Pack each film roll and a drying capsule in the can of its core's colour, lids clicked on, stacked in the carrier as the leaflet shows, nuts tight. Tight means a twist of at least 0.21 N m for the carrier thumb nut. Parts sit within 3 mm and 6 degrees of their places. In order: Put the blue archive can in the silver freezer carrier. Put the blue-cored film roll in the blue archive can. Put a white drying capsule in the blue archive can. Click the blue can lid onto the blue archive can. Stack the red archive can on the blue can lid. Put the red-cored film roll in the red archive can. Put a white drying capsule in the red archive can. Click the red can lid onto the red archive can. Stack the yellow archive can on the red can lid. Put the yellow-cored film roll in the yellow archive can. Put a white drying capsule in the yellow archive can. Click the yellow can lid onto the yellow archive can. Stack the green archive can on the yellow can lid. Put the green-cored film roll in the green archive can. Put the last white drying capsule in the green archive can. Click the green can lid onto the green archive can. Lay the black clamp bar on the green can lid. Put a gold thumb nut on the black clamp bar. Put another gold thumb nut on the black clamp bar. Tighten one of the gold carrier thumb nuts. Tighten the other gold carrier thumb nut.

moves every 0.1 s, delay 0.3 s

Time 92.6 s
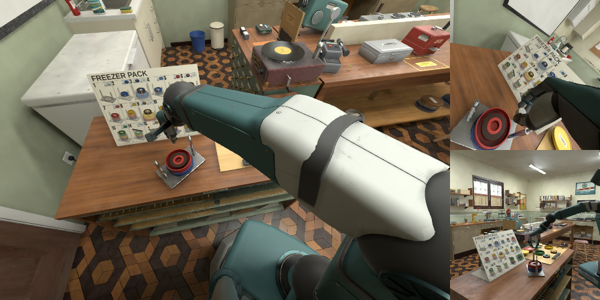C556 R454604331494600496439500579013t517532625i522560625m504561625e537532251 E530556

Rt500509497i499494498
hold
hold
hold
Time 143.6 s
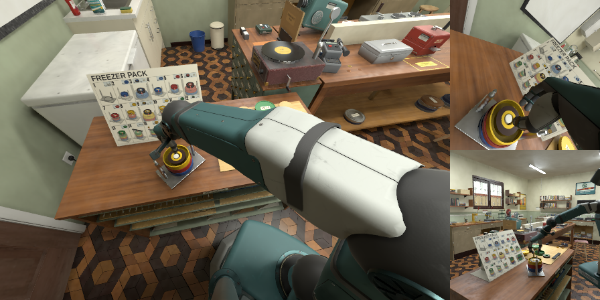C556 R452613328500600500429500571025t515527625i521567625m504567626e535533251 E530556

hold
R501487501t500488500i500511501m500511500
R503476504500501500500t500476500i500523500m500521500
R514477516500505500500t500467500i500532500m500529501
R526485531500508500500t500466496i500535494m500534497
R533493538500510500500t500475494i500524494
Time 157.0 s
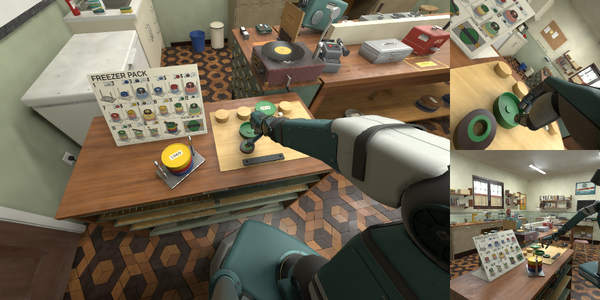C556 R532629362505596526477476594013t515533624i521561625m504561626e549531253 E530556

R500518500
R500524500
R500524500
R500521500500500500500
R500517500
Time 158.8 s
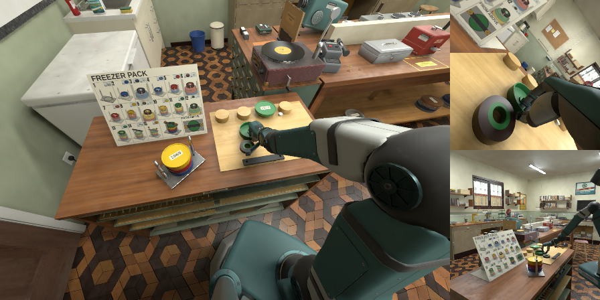C556 R531643362505596526477476594002t515538625i521554626m504556625e547534263 E530556

R500488500t502513495m500495498
R500476500
R495466499500499500500
R488461497500497500500
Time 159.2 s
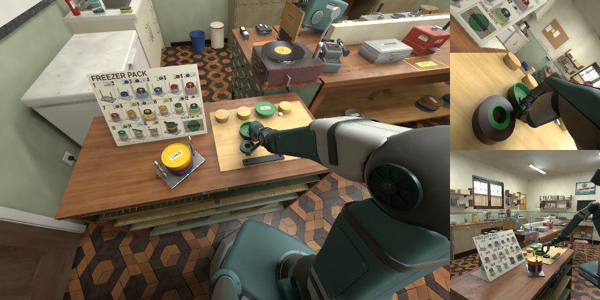C556 R532643362505596526477476594000t515540624i521554625m504555625e547534263 E530556

R476463494500494500500
R465469490500492500500
R458472487500490500500
R456473484500490500500
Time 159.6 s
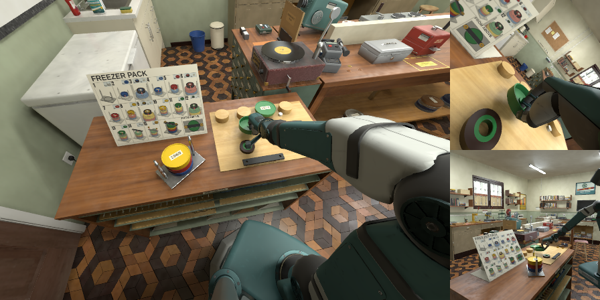C556 R529629362504596526475476594000t515540623i521554625m504554625e548531253 E530556

R456473482500490501500
R456474481500490501500
R456477478499489500500
R455480475500489500500
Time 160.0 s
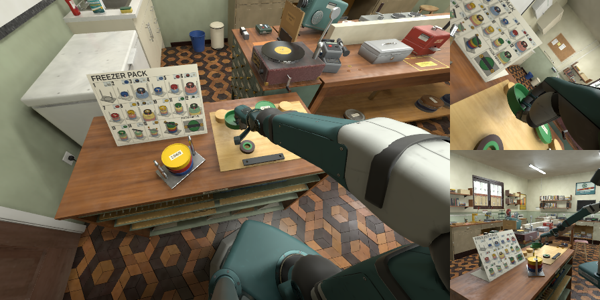C556 R513616357501596526462476589000t515540623i521554625m504554625e548530244 E530556

R455487473500489501500
R454492470500488501500
R455496468500488500500
R456499465499488500500
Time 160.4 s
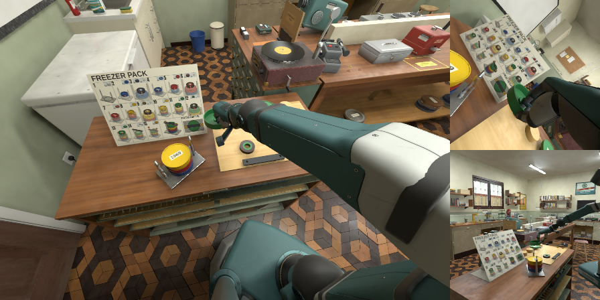C556 R494606348497596526448476582000t515540623i521554625m504554625e549530238 E530556

R458500463499488501500
R462500464500489501500t501512496
R470500470500491501500
R478501477500493501500
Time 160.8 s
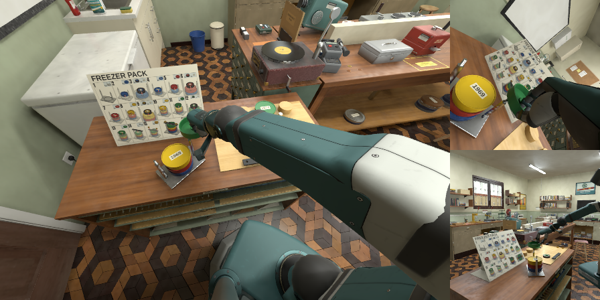C556 R476604335492597525434476572000t515540623i521554625m504554625e550529236 E530556

R488501486
R495500494
hold
hold
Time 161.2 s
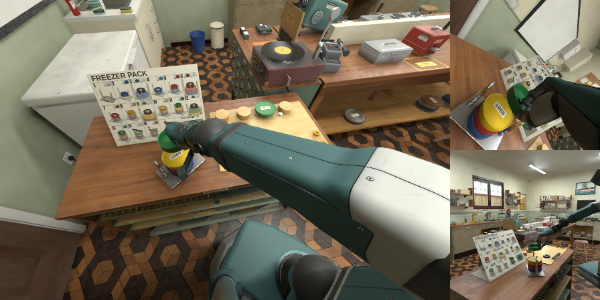C556 R463604323488596524425476562000t515540624i521554625m504554625e551529235 E530556

hold
hold
hold
R500508498500499500500
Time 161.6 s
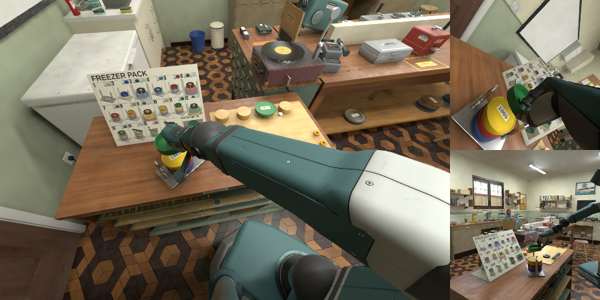C556 R462604321488596523425476561000t515540624i521554625m504554625e551529235 E530556

R499517497
R499525499
R500529500
R500525500
R500519499
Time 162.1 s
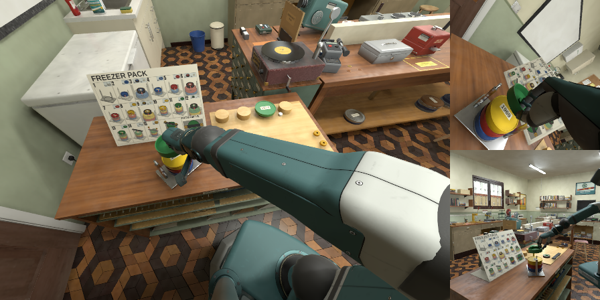C556 R462608320488596523424476561000t515540624i521554625m504554625e550530236 E530556

R500515499
R500511500
R500506500
hold
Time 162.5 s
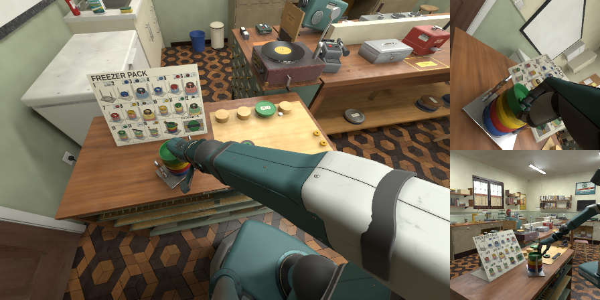C556 R461619320488596523424476561000t515540624i521554625m504554625e546530240 E530556

hold
hold
Rt500506498i500496499m500497499
Rt500501500i500499500m500499500
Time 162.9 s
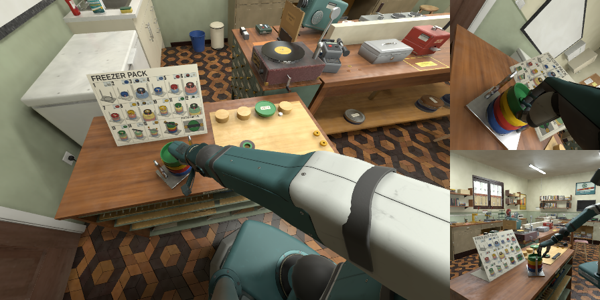C556 R461622320488596523424476561000t515540624i521554625m504554625e545530241 E530556

Rt500498500i500502500m500502500
Rt500496500i500504500m500504500
Rt500496500i500505500m500505500
Rm500504500
Rt500497500m500503500
Ri500502500m500502500
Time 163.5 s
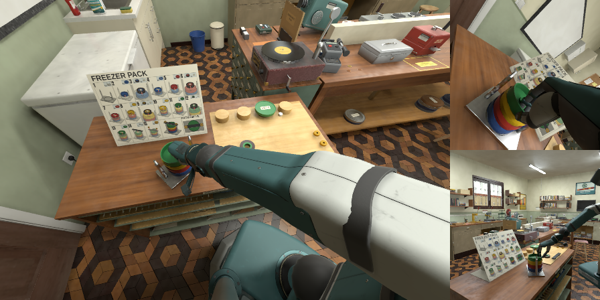C556 R461622320488596523424476561005t515537624i521557625m504557625e545530241 E530556

Rt500498500
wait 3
R500488500t500488500i500512500m500512500
R501475501t500476500i500524500m500519500
R503464503500501500500t500472500i500528500m500524500
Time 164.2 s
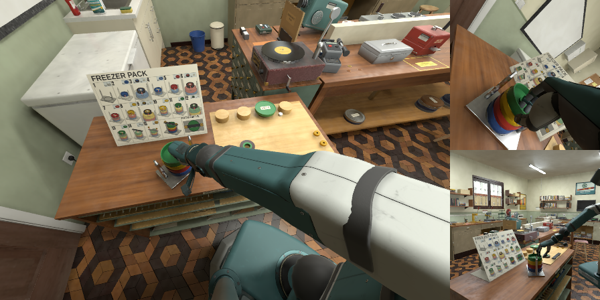C556 R461622320488596523424476561013t515533624i521561625m504561625e545530241 E530556

R508460507499503499500i500519500m500519500
R521477517497507499500m500512500
R533500528495512498500
R539512533495514498500
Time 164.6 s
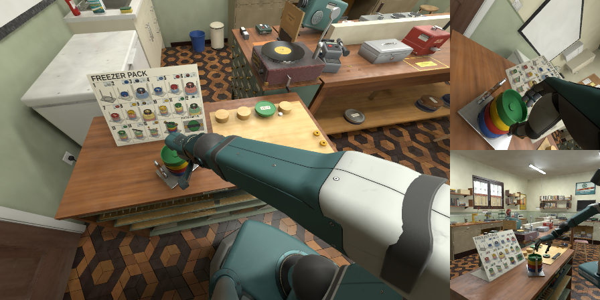C556 R462610321488597523425476562060t515509625i521586626m504582626e548530238 E530556

R542514532495514498500
R546515529495514498500
R548515528495514498500
R549515526495515499500
